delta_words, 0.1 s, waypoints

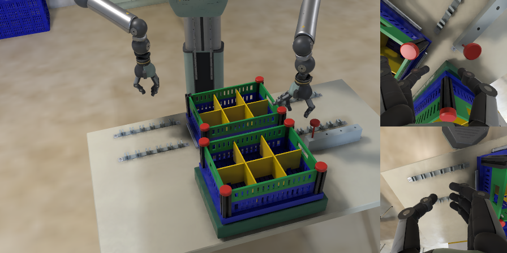R -253 1077 1528, 0 100 0, 100 0 10, 24, tips 0 -22 145, 23 20 147, 0 20 147, -23 19 147. L 394 1105 1366, 0 100 1, 77 1 -64, 58, tips 0 38 145, 23 -102 129, 0 -37 147, -23 -101 131. Base. Camera 1314, -4 65 76, 100 6 0

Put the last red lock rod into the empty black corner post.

R right 0 tipaway 0 open 1t500500500i500500500m500500500r500500500 L right 62 down 19 near 16 cw 5 open 1t500500500i500501500m500499499r500498498 B500500500
